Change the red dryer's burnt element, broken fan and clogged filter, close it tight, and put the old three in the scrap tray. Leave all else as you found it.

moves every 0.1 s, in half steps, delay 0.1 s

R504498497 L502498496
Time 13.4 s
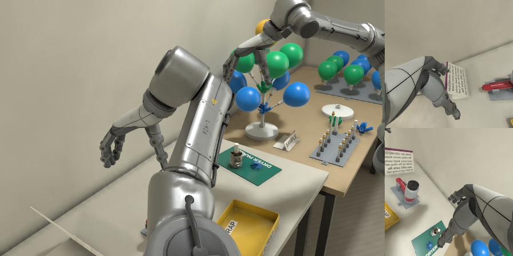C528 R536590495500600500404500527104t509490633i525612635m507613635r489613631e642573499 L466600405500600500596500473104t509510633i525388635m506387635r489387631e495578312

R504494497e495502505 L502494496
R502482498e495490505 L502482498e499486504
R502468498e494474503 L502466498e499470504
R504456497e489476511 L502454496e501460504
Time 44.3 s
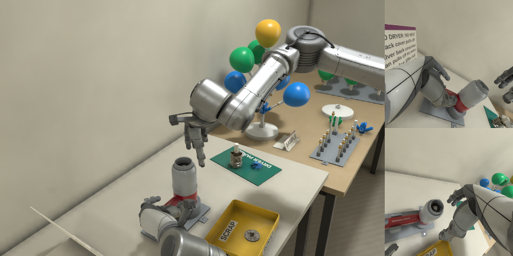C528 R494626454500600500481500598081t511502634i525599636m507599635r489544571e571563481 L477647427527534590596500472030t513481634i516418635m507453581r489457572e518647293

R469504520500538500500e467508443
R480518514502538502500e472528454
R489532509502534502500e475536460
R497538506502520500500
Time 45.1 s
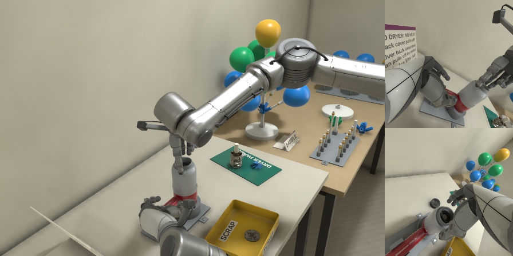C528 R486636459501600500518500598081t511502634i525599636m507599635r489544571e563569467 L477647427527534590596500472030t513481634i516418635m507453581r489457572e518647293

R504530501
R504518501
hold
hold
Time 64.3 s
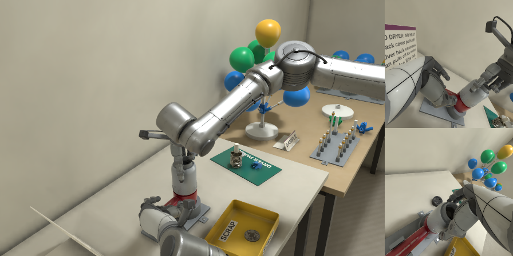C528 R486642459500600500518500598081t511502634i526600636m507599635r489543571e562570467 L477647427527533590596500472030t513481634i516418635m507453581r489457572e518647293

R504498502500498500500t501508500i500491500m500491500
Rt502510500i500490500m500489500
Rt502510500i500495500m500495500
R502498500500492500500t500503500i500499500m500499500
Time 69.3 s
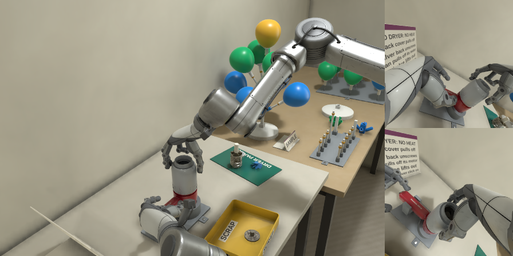C528 R486641459500600499419500559081t511502634i525600635m507599635r489544571e578561489 L477647427527534590596500472030t513481634i516418635m507453581r489457572e518647293

R502498498502610498500e433514409
R502498498502610498500
R504498499502610498500e440532400
R506500497500588498500
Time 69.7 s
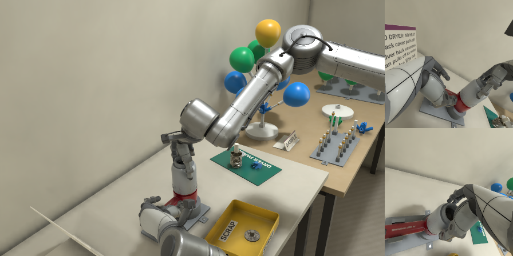C528 R485641460499600500488500599081t511502634i525600635m507599635r489544571e565565471 L477647427527534590596500472030t513481634i516418635m507453581r489457572e518647293

R505498495500546498500
hold
R506498501
hold
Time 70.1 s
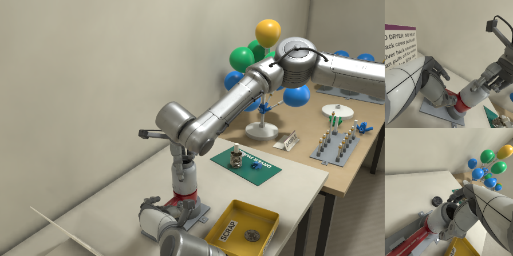C528 R486641459500600500518500598081t511502634i525600635m507599635r489544571e562568465 L477647427527534590596500472030t513481634i516418635m507453581r489457572e518647293

Rt501503500i500496500m500497500
Rt501507500i500492500m500494500
R502498500t502510500i500490500m500491500
R502498500500498500500t502511500i500489500m500489500
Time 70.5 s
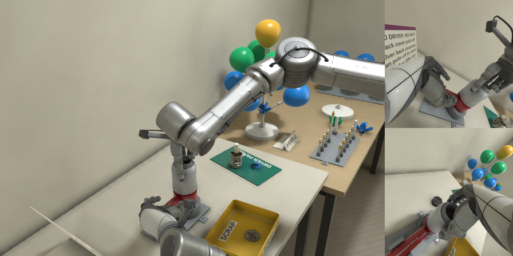C528 R486641459500600500518500598072t511507634i525594635m506595635r489544571e562568465 L477647427527533590596500472030t513481634i516418635m507453581r489457572e518647293

R504498501t500502500i500498500m500499499
Rt500510500i500496500m500497499r500500498
R504498501500478500500t501519499i499492500m500494499r500500497
R504498501500436500500t501522498i499490500m500491499r500500497
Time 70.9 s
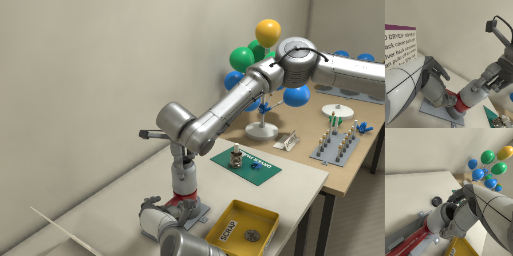C528 R486641459500600500515500599068t512508634i526592635m506593635r489544570e563567467 L477647427527533590596500472030t513481634i516418635m507453581r489457572e518647293

R506496503500404500500t501522498i499488500m500489499r500500497e545468576
R506498503498392500500t501522498r500500497
R506498501498390502500t501522498r500500497e559484586
R506498501498390502500t501522498i499488499r500501497
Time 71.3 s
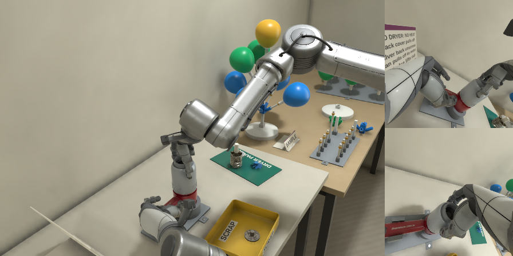C528 R486641459501600500448500586067t512509634i526592636m507593635r489544566e574561484 L477647427527534590596500472030t513481634i516418635m507453581r489457572e518647293

R504498501498390500500t501522498r500501497e561504576
R504498502498390500500t501522498r500501497
R506498503498396502500t501522498r500501497e544504548
R506498503498410502500t501522498
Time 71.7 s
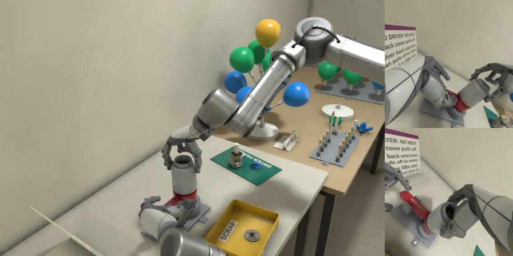C528 R486641459501600501405501531067t512509634i526592635m507593635r489545563e583561495 L477647427527534590596500472030t513481634i516418635m507453581r489457572e518647293

R503498504498422500500t501522498r500501498e506472497
R501498504498428500500t501522498r500501499
R499498504500434500500t501522498e497528506
R500498502500436500500t501522498e499586524
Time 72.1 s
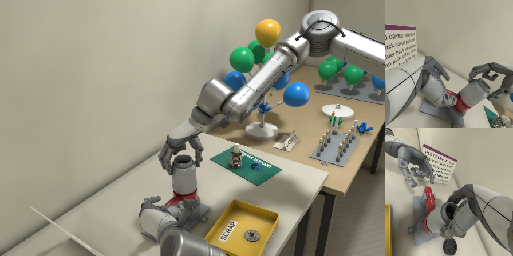C528 R486641459500600501407500464067t512509634i526592635m507593635r489546560e587560498 L477647427527533590596500472030t513481634i516418635m507453581r489457572e518647293

R502498502498434500500t501522498e491616521
R504498502498420498500t501522498e474626497
R504498502500404498500t501522498
R502500500498396498500t501522498
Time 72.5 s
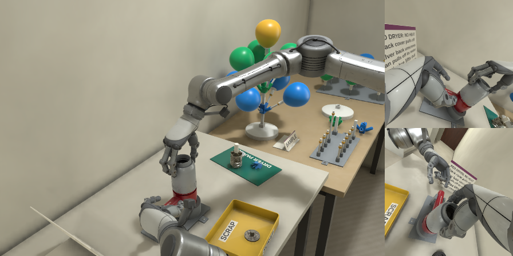C528 R486641460500600501439501421067t512509634i526592635m507593635r489546560e582582498 L477647427526534590596500472030t513481634i516418635m507453581r489457572e518647293

R502500500498396498500t501522498
R506500499498430498500t501522498
R506500497500470498500t501522498
Rt501522498
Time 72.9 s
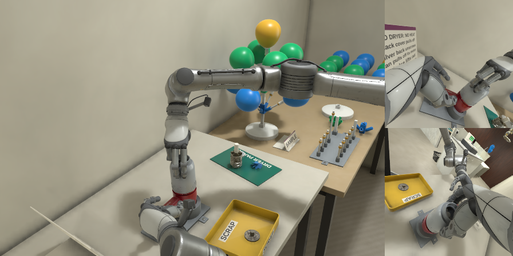C528 R485641460500600499495499400067t512509634i526592635m507593635r489546560e570586483 L476647427527533590596500472030t513481634i516418635m507453581r489457572e518647293

Rt501522498
Rt501522498
Rt501519499i499490500m500491499
Rt500508500i499496500m500496500
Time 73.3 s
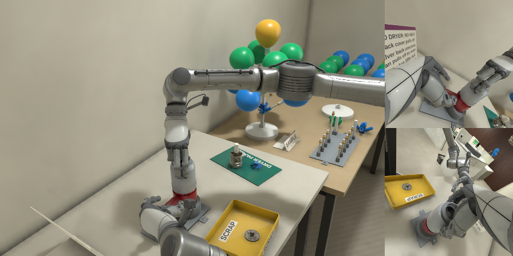C528 R486641460500600499496499400067t512509634i526592635m507593635r489546560e569586482 L477647427527533590596500472030t513481634i516418635m507453581r489457572e518647293

R504498501502502500500t500499500i500501500m500501500
hold
Ri500501500m500501500
R504500499500502500500t500499500
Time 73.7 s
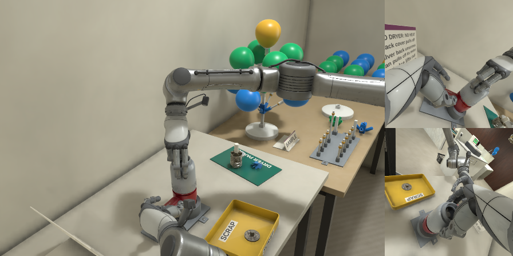C528 R485641460500600500495500400070t512507634i526593635m507594636r489546560e570586483 L477647427527533590596500472030t513481634i516418635m507453581r489457572e518647293

R504498499500504500500t500498500i500502500m500502500
R504498501500536502500t499494500i500506500m500505500r500499502e531496544
R504498502502578502500t499495500i499507500m500505500r500499506
R510498503500598502500i499504500r500498508e575472588 Le498498504
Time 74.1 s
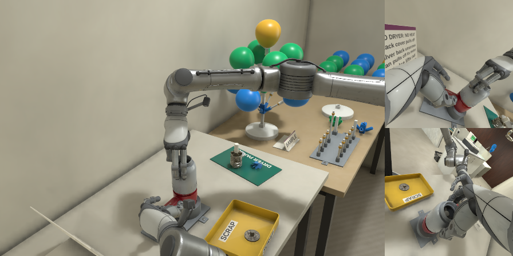C528 R485641459500600501484501401075t511505634i526596635m507597636r489546560e573586487 L476647427527533590596500472030t513481634i516418635m507453581r489457572e518647293

R508496499498598502500r500498507e566448565
R504496497498592502500i500499500r500499505e546428536
R504498497498582502500t500501500
R504498497499576504500r500500502e516432500
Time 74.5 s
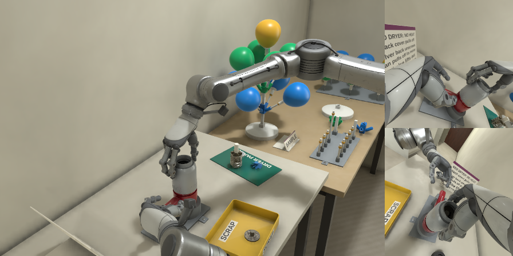C528 R486641460501600501424502435082t511502634i525600635m507600636r489543569e586574501 L477647427527534590596500472030t513481634i516418635m507453581r489457572e518646292

R504496497500574502500e504444488
R506498497500576502500
R504498499500580502500
R502498498500590502500e474514481
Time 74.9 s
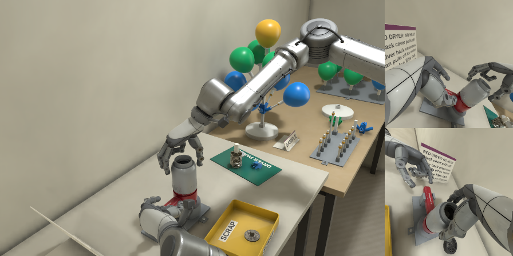C528 R486641459501600501401501486081t511502634i525600635m507600636r489543571e588563500 L477647427527533590596500472030t513481634i516418635m507453581r489457572e518647293

R502498498500600502500e457506460
R500498498502608502500
R500498498502610500500e435502425
R502498498502610500500
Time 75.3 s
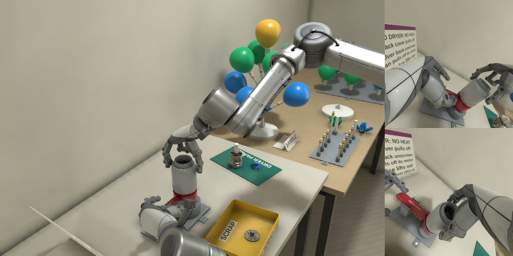C528 R486641459500600499417500555081t511502634i525600635m507600636r489543571e580565493 L477647427527534590596500472030t513481634i516418635m507453581r489457572e518647293

R502498498502610498500e433512407
R504498499500610498500
R504498499500608498500
R504500497502576498500
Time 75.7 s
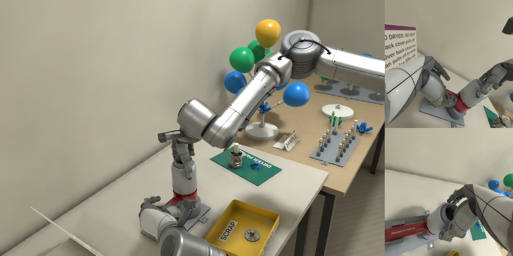C528 R485641459499600499494501600081t511502634i525600635m507600636r489543571e565569471 L477647427527533590596500472030t513481634i516418635m507453581r489457572e518647293

R506500497502534496500
R506498499500508498500
hold
Ri500499500
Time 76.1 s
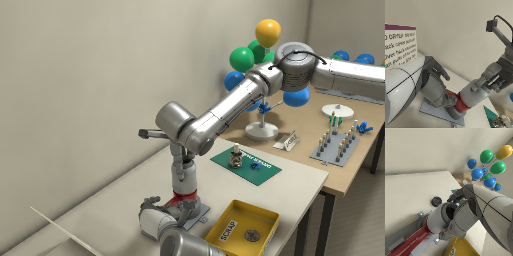C528 R486641459500600500518500598081t511502634i525600635m507600636r489543571e562571467 L477647427527534590596500472030t513481634i516418635m507453581r489457572e518647293

Rt501503500i500495500m500496500
R502498500t501507500i500492500m500493500
R504498501500498500500t502510500i500490500m500490500
Rt502511500i500494500m500489500
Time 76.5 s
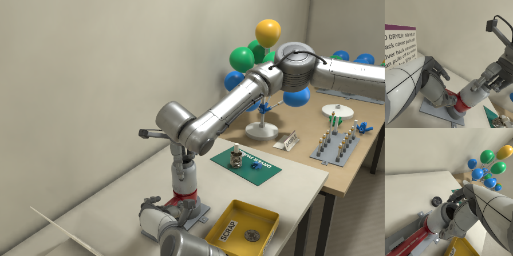C528 R486641459500600500518500598071t511507634i525594635m507595636r489543571e562571467 L477647427527533590596500472030t513481634i516418635m507453581r489457572e518647293

R504498501500498500500t500501500i500499500m500499499
R502498500500496500500t500509500i500496500m500497499r500500498
R504496501500466500500t501518499i499492500m500493498r500500497e509488521
R504496501500424500500t501521499i499490500m500490499r500500497
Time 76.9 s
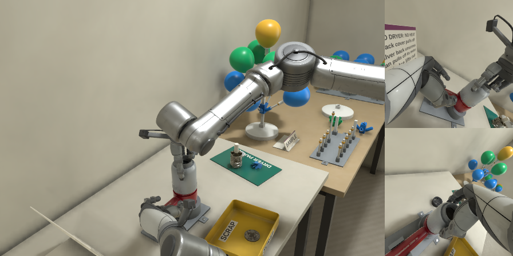C528 R485641459500600500513500599068t512508634i526592635m507594635r489544570e564570469 L477647427527533590596500472030t513481634i516418635m507453581r489457572e518647293

R506496503500398502500t501520499i499490500r500500497e550470583
R508496503498390502500t501521498i499488499m500489498r500500497
R506498501498390500500t501522498r500500497
R504498501500390500500t501522498r500500497e562496579
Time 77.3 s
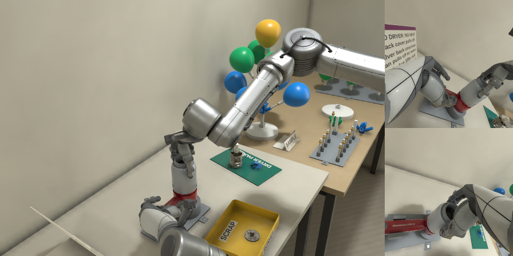C528 R486641459500600500443500582067t512509634i526591635m507593635r489544566e575565487 L477647427527533590596500472030t513481634i516418635m507453581r489457572e518647293

R504498501498390500500t501522498m500490499r500501497
R506496503498390500500t501522498r500501497
R505496505498398502500t501522498e543500542
R503498504498412502500t501522498r500501498e522480515
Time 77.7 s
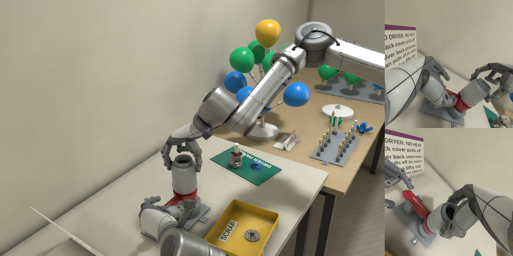C528 R486641459501600501403501525067t512509634i526591635m507593635r489544563e585565498 L477647427527533590596500472030t513481634i516418635m507453581r489457572e518647293

R504498502498420500500t501522498
R501498504498426500500t501522498r500501499
R499498504498430502500t501522498r500501499e495544507
R502498502500432500500t501522498e492594515
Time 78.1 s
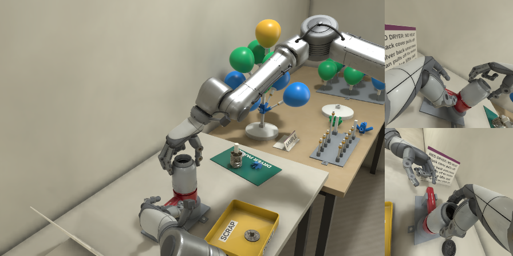C528 R486641459500600501409501458067t512509634i526591635m507593635r489546561e587564500 L477647427527533590596500472030t513481634i516418635m507453581r489457572e518647293

R502498502500422500500t501522498e477632503
R501498504498406498500t501522498e453624470
R504498502498398498500t501522498
R504500499498394498500t501521498
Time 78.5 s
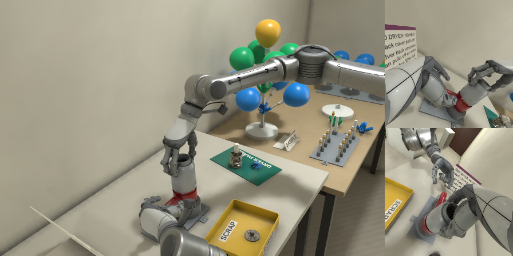C528 R485640460500600501451501413067t512509634i526591635m507593636r489546560e580586495 L477647427526534590596500472030t513481634i516418635m507453581r489457572e518647293

R504496497498416498500t501521498m500489498
R506490497500458498500t501521498
R508484499t501521498
R508482501t501521498
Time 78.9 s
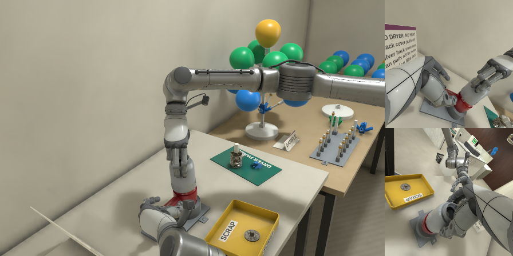C528 R485640460500600500496500400067t512509634i526591635m507593635r489546560e570587483 L476647427527533590596500472030t513481634i516418635m507453581r489457572e518647293

R506486499t501521498
R502492498t501522498
R502496498t501522498
Rt501522498
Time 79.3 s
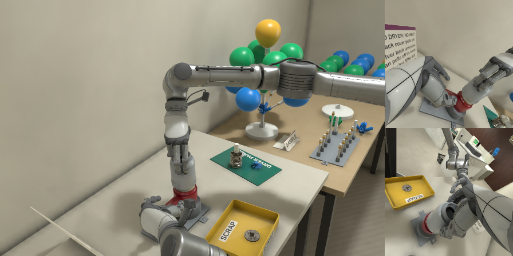C528 R486637460500600500496500400067t512509634i526591635m507593635r489546560e570585483 L477647427527534590596500472030t513481634i516418635m507453581r489457572e518647293

Rt501522498
Rt501522498
Rt501522498
R508498501t501522498
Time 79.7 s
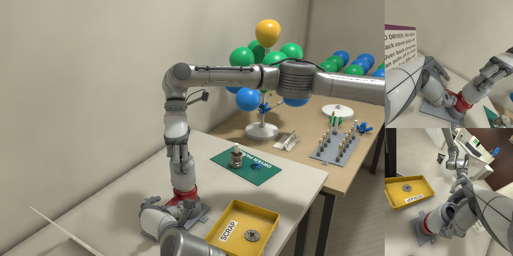C528 R485637460500600501496501400067t512509634i526591635m507593635r489546560e570585483 L477647427527534590596500472030t513481634i516418635m507453581r489457572e518647293

Rt501522498
Rt501522498
Rt501522498
Rt501522498
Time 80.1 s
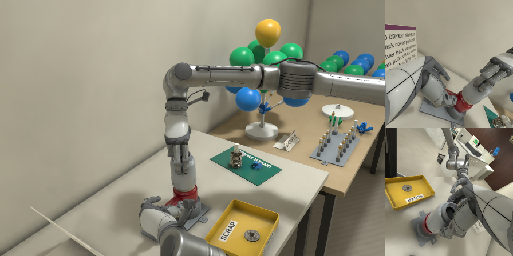C528 R486637460500600501496501400067t512509634i526591635m507593635r489546560e570585483 L477647427527533590596500472030t513481634i516418635m507453581r489457572e518647293

R504494499500502500500t501522498
R504478499500508500500t501522498e501484504 Le498500502
R504456501500516502500t501521498e510472515
R506438501500524502500t501521498
R506428501498528500500t501522498
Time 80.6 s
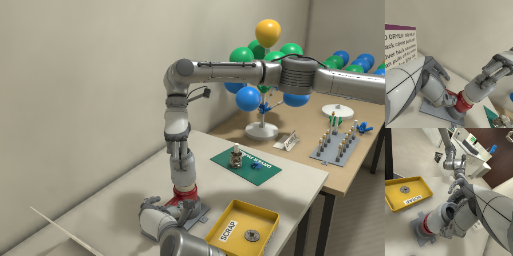C528 R486631460500600501488501401067t512509634i526591635m507593635r489546560e573580488 L477647427527533590596500472030t513481634i516418635m507453581r489457572e517647292

R506424501498530500500t501522498
R509428505500530500500t501522498
R526448519500534500500t501522498
R546472538500536502500t501521498e568476567
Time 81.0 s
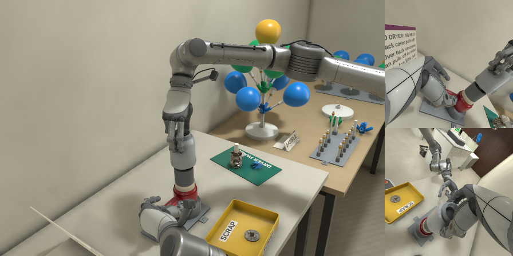C528 R487618460500600501468501405067t512509634i526591635m507593635r489546560e578574492 L477647427527533590596500472030t513481634i516418635m507453581r489457572e517647292

R564494555498538502500t501521498e585484577
R573508560498538500500t501522498e592492572
R567524557500538500500t501522498e585500559
R556532548500538500500t500522498
